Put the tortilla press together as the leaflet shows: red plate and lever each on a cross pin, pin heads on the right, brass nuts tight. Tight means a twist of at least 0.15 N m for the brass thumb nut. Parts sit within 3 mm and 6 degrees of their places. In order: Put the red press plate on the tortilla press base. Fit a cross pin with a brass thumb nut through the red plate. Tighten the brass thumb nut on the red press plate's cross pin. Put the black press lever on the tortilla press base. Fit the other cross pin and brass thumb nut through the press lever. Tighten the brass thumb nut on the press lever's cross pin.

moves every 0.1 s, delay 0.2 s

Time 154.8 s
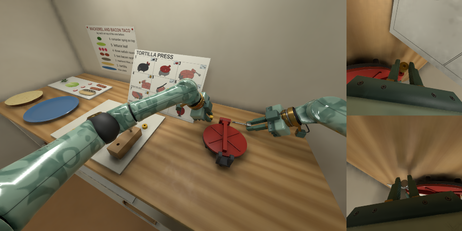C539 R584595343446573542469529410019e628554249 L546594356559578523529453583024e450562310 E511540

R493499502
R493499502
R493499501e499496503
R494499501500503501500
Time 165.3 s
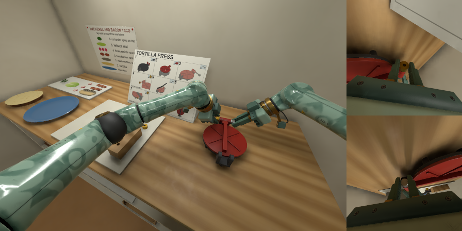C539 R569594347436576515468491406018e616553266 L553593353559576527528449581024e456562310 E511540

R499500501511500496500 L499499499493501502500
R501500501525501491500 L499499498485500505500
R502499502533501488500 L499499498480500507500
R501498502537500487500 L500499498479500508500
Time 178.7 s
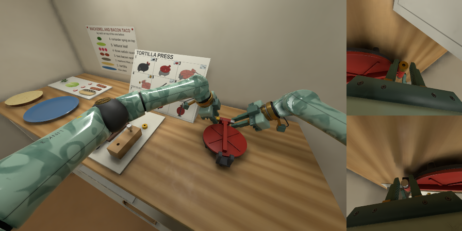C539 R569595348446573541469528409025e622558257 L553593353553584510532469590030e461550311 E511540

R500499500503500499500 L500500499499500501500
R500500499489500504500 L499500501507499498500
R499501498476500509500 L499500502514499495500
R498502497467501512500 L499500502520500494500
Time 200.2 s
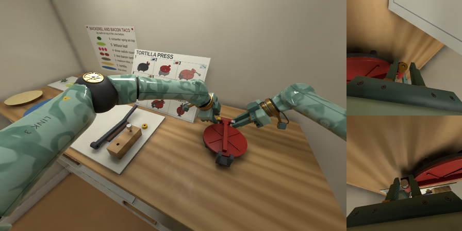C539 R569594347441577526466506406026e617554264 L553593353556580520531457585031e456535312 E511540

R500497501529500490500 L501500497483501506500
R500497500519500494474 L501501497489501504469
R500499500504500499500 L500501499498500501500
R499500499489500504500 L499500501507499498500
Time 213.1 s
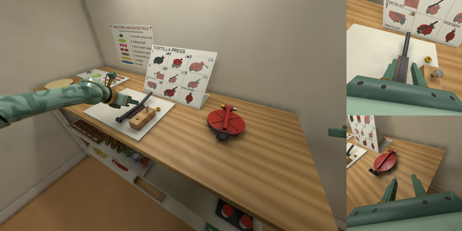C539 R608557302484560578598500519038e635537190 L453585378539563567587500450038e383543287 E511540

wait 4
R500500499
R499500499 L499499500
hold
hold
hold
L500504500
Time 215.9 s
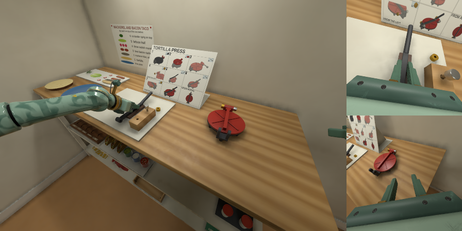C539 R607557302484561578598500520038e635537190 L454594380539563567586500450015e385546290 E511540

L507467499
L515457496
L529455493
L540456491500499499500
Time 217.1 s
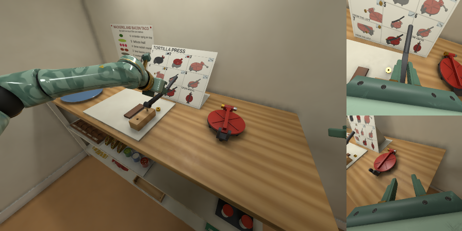C539 R607557302485561578598500519038e635537190 L494567372539563567588496453016e406533305 E511540

L556497486499499497500e547497512
L556497487500500497500e548498509
R500499499 L556497487500500497500e549497505
L555497487499499497500
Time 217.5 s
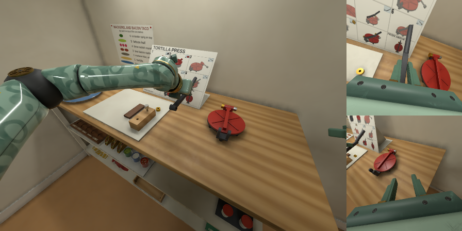C539 R607557302485561578598500519038e635537190 L519566366540563566589492454016e427532312 E511540

L554499487499499497500
L552502487
R499499499 L545508489500500497500
L537515491500500497500
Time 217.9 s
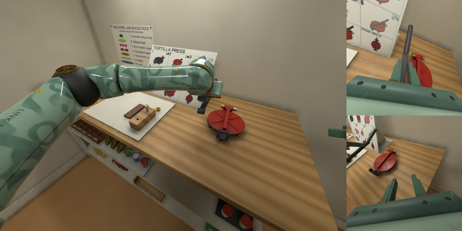C539 R607557302485561578598500519038e635537190 L544567361542563566589488456016e449531313 E511540

L527521493500500498500
L520524495499500498500
R500499499 L513519497
L507511498
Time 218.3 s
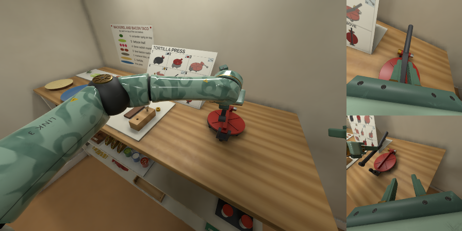C539 R607557302485561578598500519038e635537190 L561573357543562565589485456016e465536310 E511540

L502504499
hold
hold
hold
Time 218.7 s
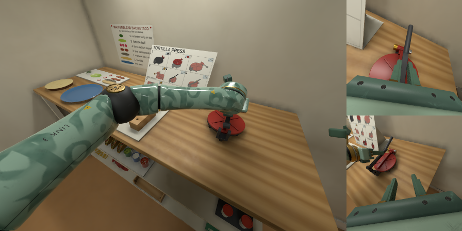C539 R607557302484561578598500519038e635536190 L566579356544562565588483456016e470540308 E511540

hold
L499501499501499499500
L499503499
L499504499
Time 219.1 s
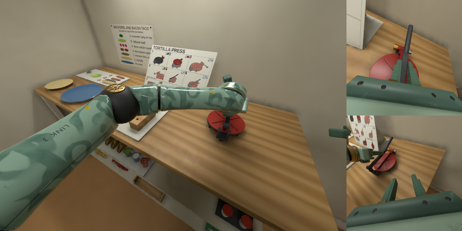C539 R607557302484561578598500519038e635536190 L565579356544562565588483457016e469540308 E511540

L499503499
L498501499501500501500
L497500499501500502500
L499499499502500505500
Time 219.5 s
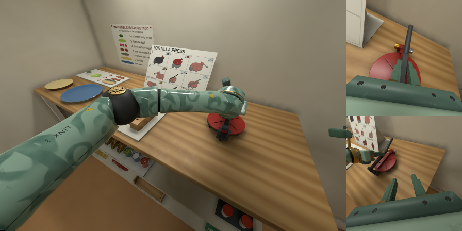C539 R607557302484561578598500519038e635537190 L565582356544562566589483457016e469542308 E511540

L500499499504500508500
L500499499505500509500
L500500499505500508500
L500501499503500505500
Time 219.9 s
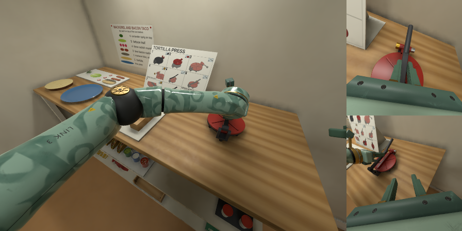C539 R607557302484561578598500519038e635536190 L565582356538563568590493457016e472541307 E511540

L500503499
L500505499
L500505499501500500500
L500505499
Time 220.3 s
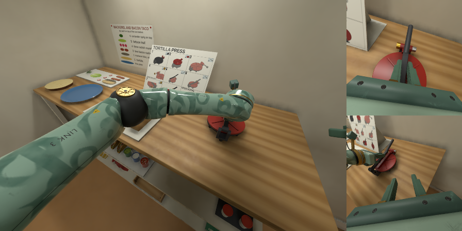C539 R607557302484561578598500519038e635536190 L565584356534563570590500457016e475541306 E511540

L500504499
L499502499
L499501498
hold
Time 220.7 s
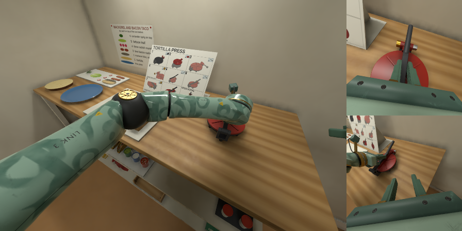C539 R607557302484561578598500520038e635537190 L565587356534562571590501457016e475543306 E511540

hold
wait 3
L500500500500500500522
hold
hold
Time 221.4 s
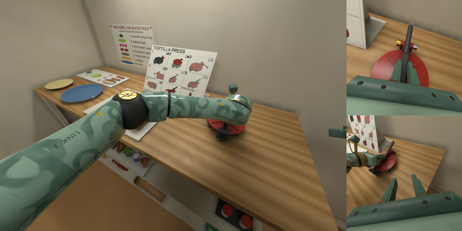C539 R607557302484561578598500519038e635537190 L565587356534563570590500457016e475543306 E511540

hold
hold
hold
L498490497499500500500
L495481496498499501500
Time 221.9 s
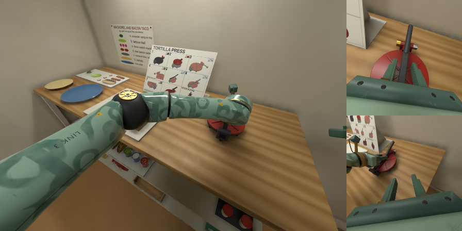C539 R607557302484561578598500520038e635537190 L565587356534563570590500457038e475543306 E511540

L484473502497492501500e495480502
L471472509498485501500e493479503
L456479516499477501500e490483503
L445489520500471500500e489488503
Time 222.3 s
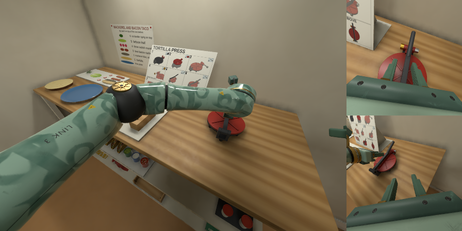C539 R607557302484561578598500520038e635536190 L560578356527565571593500464038e474538306 E511540

L438497520501468501500
L436503518501467501500
L435506517501466501500
L435506516501466501500
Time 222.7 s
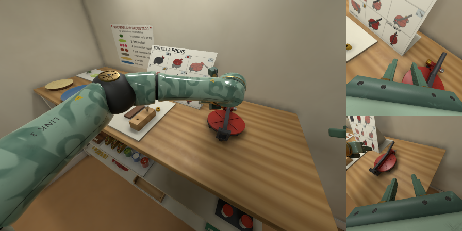C539 R607557302484560578598500520038e635537190 L537575365496565576600501505038e469533308 E511540

L436505515501467501500
L437505514501467501500e496501502
L437506513501466501500e499501501
L439506513501467501500
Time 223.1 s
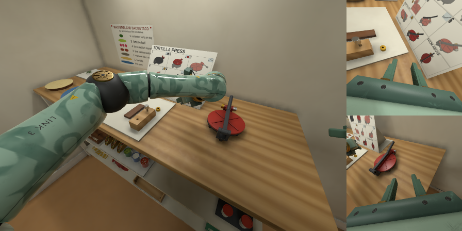C539 R607557302484560578598500520038e635536190 L509578372460564566586501552038e464533310 E511540

L449511511501474501500
L462519508501482501500
L478521505500490501500
L491517503500497500500
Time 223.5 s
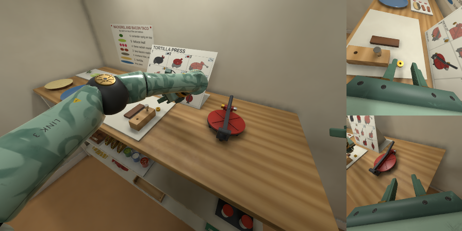C539 R607557302485561578598500519038e635536190 L486582377435562544557501582038e463535310 E511540

L497509501
hold
hold
hold
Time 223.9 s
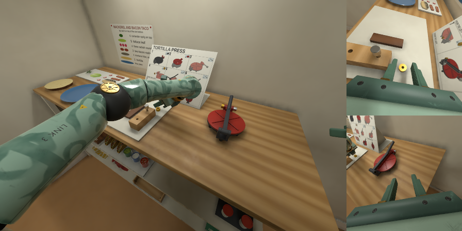C539 R607557302484561578598500519038e635536190 L482588378433562541552501585038e463540311 E511540

hold
L498506500
L497512501
L496515502
L496516502
L497512502
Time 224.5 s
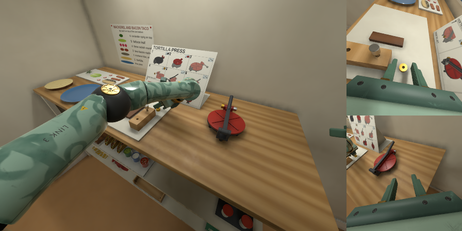C539 R607557302484561578598500520038e635536190 L481591379433562541553501585038e463542311 E511540

L498508501
hold
hold
L500499499500500500463
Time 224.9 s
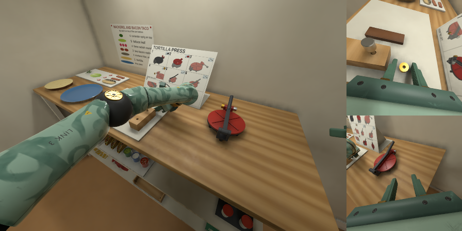C539 R607557302484561578598500520038e635536190 L480596380433562541552501585038e463545310 E511540

hold
hold
hold
hold
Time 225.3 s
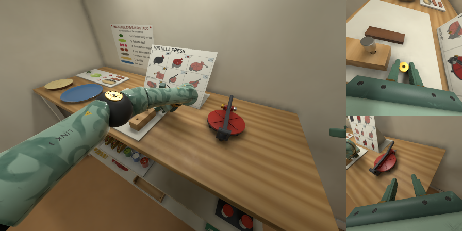C539 R607557302484561578598500520038e635536190 L480597380433562541553501585024e463545310 E511540

hold
L500495500
L500489500500499500500
L499479500
R499499500 L499471499500498500500
R495499502500499500500 L497463498
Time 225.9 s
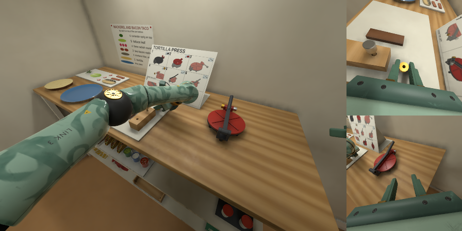C539 R607557302484561578598500519038e635536190 L480593380433562540552501585024e463544310 E511540

R488500506500498500500 L494458497501499498500e485471502
R472500517500496500500 L484460496501500494500e467466504
R456500527500495500500 L475464493501501490500
R447500532501494500500 L470468492500501488500
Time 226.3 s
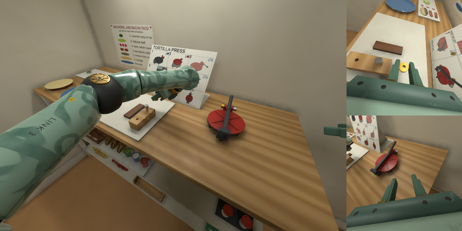C539 R603557304483560578598500522038e635537192 L478577379434563540551499586024e460535311 E511540

R445499534501493500500 L469468491500500488500
R446500533500493500500e495508566 L469467491500500488500
R446500533501494500500 L469467491501500488500
R444499533501494500500 L469467491501500488500
